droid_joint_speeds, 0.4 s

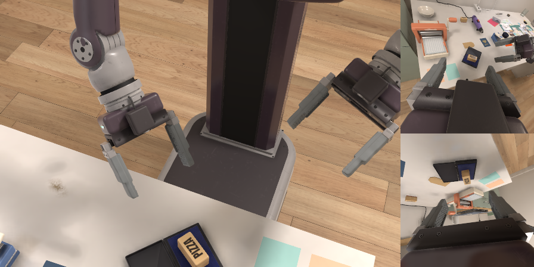R joints -14 16 89 50 109 30 -146, 474 22 156, 39 58 -71, -84 55 -1, 94. L joints 44 28 41 121 -70 -63 -3, 391 249 249, 75 -44 -50, -45 -89 10, 94. Torso joints 793. Camera 828 234 796, -56 -22 -79, -37 93 0

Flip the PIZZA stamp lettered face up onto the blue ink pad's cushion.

done
